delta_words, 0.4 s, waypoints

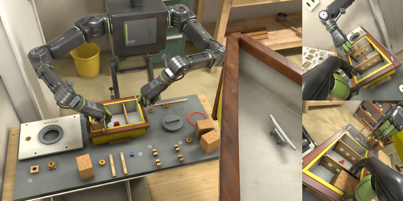R -224 973 857, 0 100 0, 97 0 25, 59, tips 15 9 125, 24 83 125, 6 83 126, -10 43 56, -22 42 50. L -2 904 907, -4 100 1, 96 4 29, 24, tips 15 -28 124, 24 -66 125, 6 -66 125, -10 -40 66, -21 -39 59. Base. Camera 1095, 1 70 71, 100 -1 0

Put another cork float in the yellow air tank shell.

R up 27 tipaway 0 close 1t500501500i500500500m500500499r501497505l501497504 L right 0t500500500i500499500m500500500r500500500l500500500 B500500500
